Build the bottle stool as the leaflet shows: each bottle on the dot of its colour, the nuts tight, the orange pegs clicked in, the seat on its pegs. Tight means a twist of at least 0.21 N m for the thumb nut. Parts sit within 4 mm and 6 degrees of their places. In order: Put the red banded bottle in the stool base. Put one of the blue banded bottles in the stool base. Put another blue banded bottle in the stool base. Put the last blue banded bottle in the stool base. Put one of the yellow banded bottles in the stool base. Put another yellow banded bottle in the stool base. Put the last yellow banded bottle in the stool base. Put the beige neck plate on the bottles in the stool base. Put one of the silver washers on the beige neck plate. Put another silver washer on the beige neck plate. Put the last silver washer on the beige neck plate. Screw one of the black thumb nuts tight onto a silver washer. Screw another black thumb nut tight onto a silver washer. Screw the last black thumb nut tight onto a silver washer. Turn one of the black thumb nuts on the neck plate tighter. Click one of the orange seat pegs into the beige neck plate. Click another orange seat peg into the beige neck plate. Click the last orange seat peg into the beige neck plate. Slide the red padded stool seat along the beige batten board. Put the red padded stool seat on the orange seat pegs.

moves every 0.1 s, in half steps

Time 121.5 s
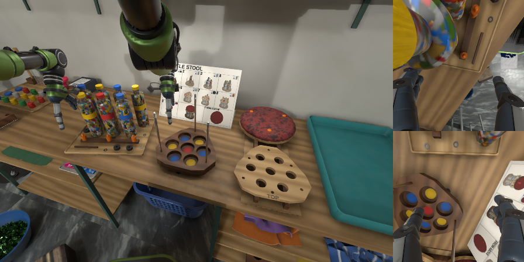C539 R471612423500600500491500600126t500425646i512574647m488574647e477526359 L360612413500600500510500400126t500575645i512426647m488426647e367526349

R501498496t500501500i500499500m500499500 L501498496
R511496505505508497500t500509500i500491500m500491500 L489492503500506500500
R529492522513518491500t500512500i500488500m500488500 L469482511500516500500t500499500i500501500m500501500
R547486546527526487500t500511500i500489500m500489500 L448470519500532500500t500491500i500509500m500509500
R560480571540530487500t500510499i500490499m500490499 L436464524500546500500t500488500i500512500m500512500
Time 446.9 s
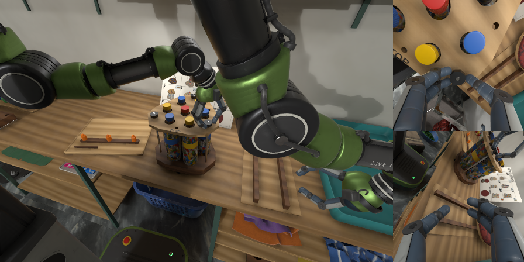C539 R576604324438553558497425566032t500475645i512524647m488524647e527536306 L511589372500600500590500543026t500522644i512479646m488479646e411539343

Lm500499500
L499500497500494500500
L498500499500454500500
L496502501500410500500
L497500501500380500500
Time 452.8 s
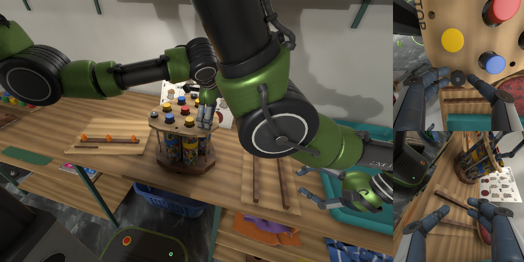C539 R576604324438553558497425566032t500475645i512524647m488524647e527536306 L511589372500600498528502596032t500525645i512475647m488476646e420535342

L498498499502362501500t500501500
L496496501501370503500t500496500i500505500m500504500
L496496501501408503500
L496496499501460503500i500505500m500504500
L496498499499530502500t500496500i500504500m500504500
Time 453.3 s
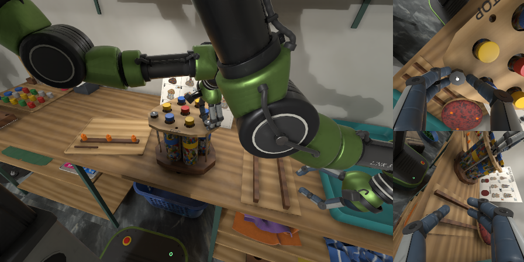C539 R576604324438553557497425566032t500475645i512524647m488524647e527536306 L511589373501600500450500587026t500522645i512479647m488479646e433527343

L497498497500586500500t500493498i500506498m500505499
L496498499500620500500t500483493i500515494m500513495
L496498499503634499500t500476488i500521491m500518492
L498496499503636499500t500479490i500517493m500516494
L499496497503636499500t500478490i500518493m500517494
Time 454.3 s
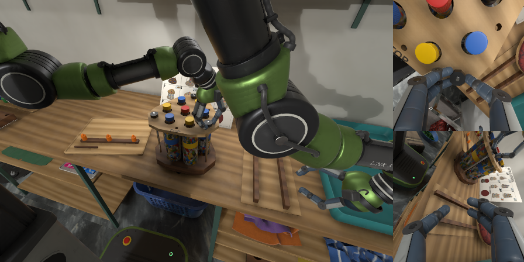C539 R576604324438553558497425566032t500475645i512524647m488524647e527536306 L511589372499600500589500546020t500519644i512481646m488482646e412539343

L496496501499414497500t500503500i500497500m500497500
L497498501498380499500
L498498499500366500500t500501499m500498499
L498498499502364501500
L498496499502362501500t500499500
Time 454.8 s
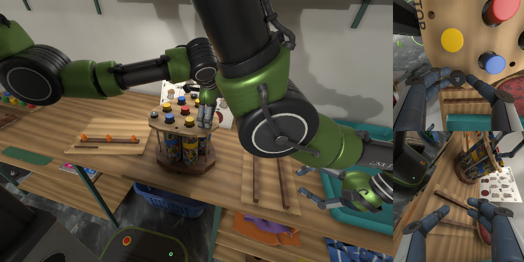C539 R576604324438553557497425566032t500475645i512524647m488524647e527536306 L511589373500600498528501596027t500522644i512479646m488479645e420535342

L496496499502362501500i500499499
L496496499501370503500t500500502i500504500m500501502
L494496498501408503500t500498502
L496498499501460503500i500503501m500502501
L496498499499530502500t500498499i500501499
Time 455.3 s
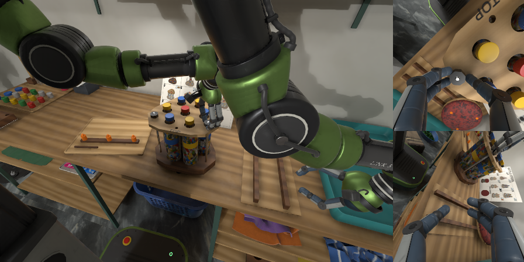C539 R576604324438553557497425566032t500475645i512524647m488524647e527536306 L511589373501600500450500587024t500521646i512480647m488479647e433527343

L498498499500586500500t500490496i500508497m500508497
L498498499500620500500t500489495i500509497m500508497
L499498497500634500500i500510497m500508497
L497498497503638499500t500485494i500513496m500512496
L497498497503638499500t500481492i500516494m500514495
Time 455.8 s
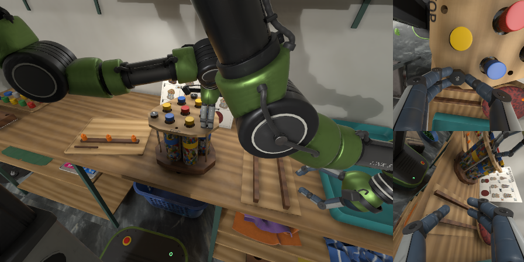C539 R576604324438553557497425566032t500475645i512524647m488524647e527536306 L511589373499600499529501596020t500519644i512482646m488482646e421535342

L497498497501638496500t500479490i500518493m500516494
L498496499501630496500t500484493i500513495m500512496
L498496499501592496500t500494498i500504499m500504499
L498496499501548496500t500501500i500499500m500499500
Lt500503500i500498500m500498500
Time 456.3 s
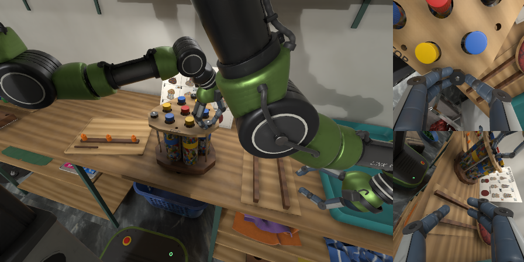C539 R576604324438553558497425566032t500475645i512524647m488524647e527536306 L511589372500600500589500545021t500519644i512481646m488482646e412539343

Lt500503500i500497500m500497500
Lt500503500i500497500m500497500
Lt500502500
hold
L496498499500492500500m500499499
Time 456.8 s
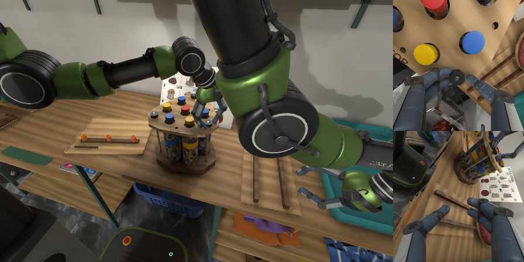C539 R576604324438553557497425566032t500475645i512524647m488524647e527536306 L511589373500600500590500543028t500523644i512477646m488478646e411539343

L494500498500454500500
L496500501500412500500
L496500501500380500500i500499500m500499501
L497498501500368500500t500502501i500498500m500499501
L498498499502364501500m500499501
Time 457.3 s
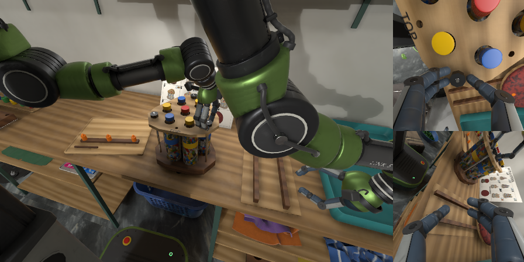C539 R576604324438553558497425566032t500475645i512524647m488524647e527536306 L510589373500600499547501588030t500523644i512477646m488476646e417537342

L498498499502362501500t500502501m500499500
L498496499502362501500m500499500
L496496501501370503500t500497500i500503500m500503500
L496496501501408503500t500496500i500504500m500504500
L494496498501460503500t500496500
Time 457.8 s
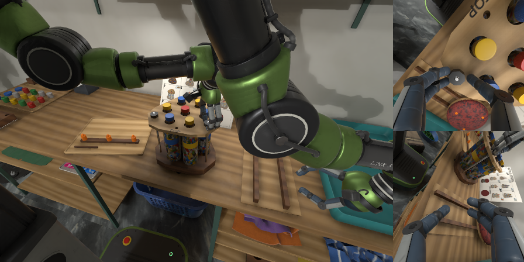C539 R576604324438553557497425566032t500475645i512524647m488524647e527536306 L511589373501600500454501589028t500523645i512477646m488478646e433527343

L496498499500530500500t500496500i500504500m500504500
L499498497500586500500t500497499i500502499m500502499
L496498499500620500500t500488495i500510497m500509497
L497498497500634500500t500478489i500518493m500517493
L496498499503638499500t500474486i500522491m500520492
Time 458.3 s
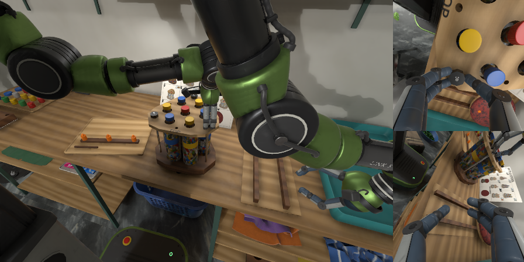C539 R576604324438553558497425566032t500475645i512524647m488524647e527536306 L511589373500600499509501600020t500518644i512480646m488482645e424533342

L496498499503638499500t500474486i500522491m500520492
L496496499503638497500t500473486i500524490m500522491
L496496499501630496500t500479490i500519493m500517494
L496496501501592496500t500492497i500506498m500506498
L496496501501542496500t500501500i500499500m500499500
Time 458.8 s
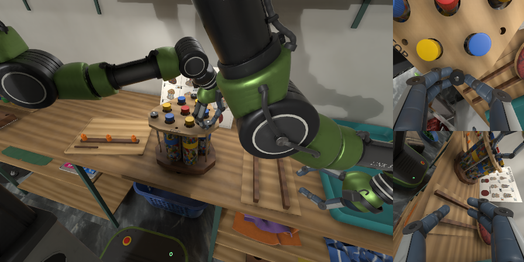C539 R576604324438553558497425566032t500475645i512524647m488524647e527536306 L511589372499600499586501550019t500518643i512481646m488482645e412539343

L495496503501472498500t500502500i500498500m500497500
L495498503500416500500t500502500i500497500m500497500
L496498501500380500500
L498498499503368499500
L498496499503364499500
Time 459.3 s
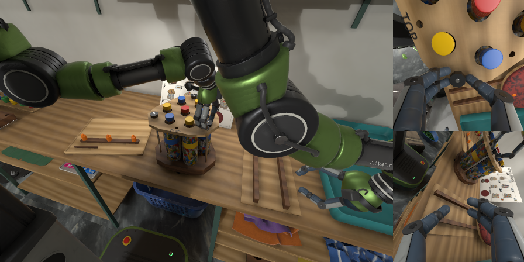C539 R576604324438553557497425566032t500475645i512524647m488524647e527536306 L510589373500600498547501588026t500521644i512477646m488478646e417537342

L498496499502362501500
L498496499502362501500
L496496499501370503500t500500502i500502501m500502501
L496496501501408503500t500499502i500503501m500498501
L496496501501460503500t500498501i500504501
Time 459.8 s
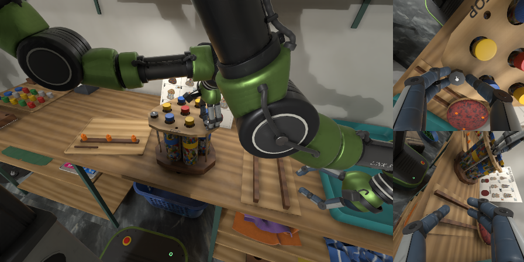C539 R576604324438553557497425566032t500475645i512524647m488524647e527536306 L511589373501600500454501589026t500521645i512478647m488479646e432527343

L496498499499530502500t500496499i500504499m500504499
L497498497500586500500t500483493i500513495m500515496
L497500497500620500500t500475487i500521491m500522492
L496498499501634498500i500521491
L496498499503638499500t500477488i500522491m500518493
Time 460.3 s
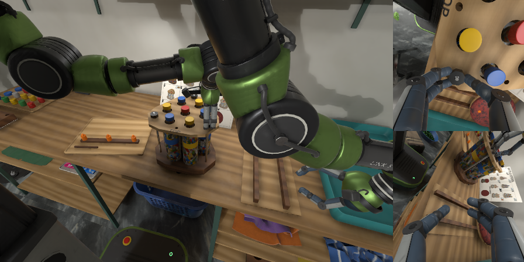C539 R576604324438553558497425566032t500475645i512524647m488524647e527536306 L511589373500600499508501600018t500517644i512480646m488483645e424533342

L494496498503638499500t500478490i500521492m500517494
L494496498503638499500
L494496498503630497500t500484493i500515495m500512496
L496496501501592496500t500494498i500505499m500504499
L495496503501550496500t500500499i500499500m500499500
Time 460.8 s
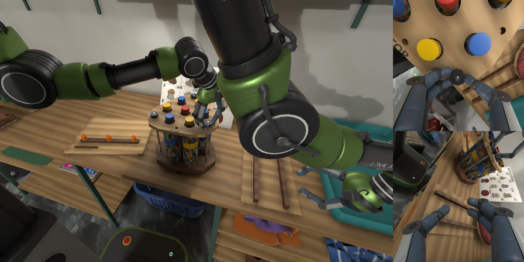C539 R576604324438553558497425566032t500475645i512524647m488524647e527536306 L511589372499600500586501550019t500518644i512480646m488483646e412539343

Lt500501500i500498500m500498500
Lt500502500i500496500m500496500
Lt500502500
Li500498500
Lm500499499
